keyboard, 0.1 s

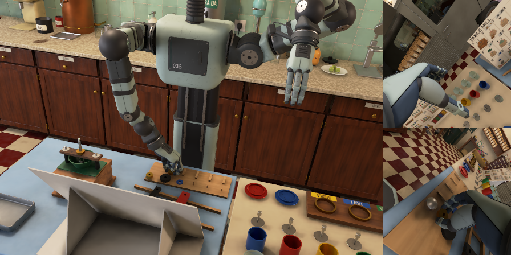R -33 753 968, 0 100 0, 97 0 -26, 18, tips 13 25 105, 20 55 105, 5 56 105, -8 36 47. L 262 331 762, 0 100 0, 25 0 97, 81, tips 13 10 103, 18 -89 104, 3 -89 105, -11 -90 102. Base. Camera 776, 3 51 86, 100 -6 0

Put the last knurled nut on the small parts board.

R> x15 thumb 0 -7 2 index 1 3 1 middle 0 3 1
